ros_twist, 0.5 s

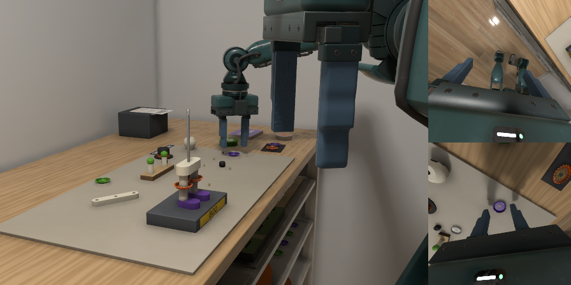R 265 -583 890, 1 0 -100, -98 -21 -1, 45. L 348 182 1085, 0 0 -100, 0 -100 0, 110. Base. Camera 471 535 1165, -13 -96 -24, -99 14 0

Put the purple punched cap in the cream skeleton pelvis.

right_twist: {linear: {x: 0.000, y: 0.001, z: -0.034}, angular: {x: 0.00, y: 0.00, z: 0.00}}
right_gripper: {position: 0.045}
left_twist: {linear: {x: 0.000, y: 0.000, z: 0.000}, angular: {x: 0.00, y: 0.00, z: 0.00}}
left_gripper: {position: 0.110}
cmd_vel: {linear: {x: 0.000, y: 0.000}, angular: {z: 0.000}}
